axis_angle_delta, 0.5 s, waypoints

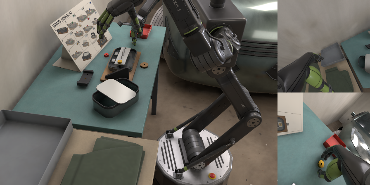R 352 -452 841, -1 0 -100, -4 -100 0, 38, tips 15 20 124, 24 74 125, 6 74 125, -9 40 66, -22 39 59. L 459 381 1353, 0 0 -100, -100 0 0, 96, tips 15 12 123, 21 -106 124, 4 -106 125, -13 -107 122, -28 -104 102. Base. Camera 480 1217 1791, -7 -77 -63, -100 9 1

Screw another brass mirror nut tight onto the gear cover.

right position: 0.0 0.0 -1.0; gripper: 3.9; thumb: 0.0 0.0 0.0; index: 0.0 0.0 0.0; ring: 0.0 0.0 -0.1; little: 0.0 0.0 0.0
left position: 0.0 0.0 0.0
base: 0.0 0.0 0.0
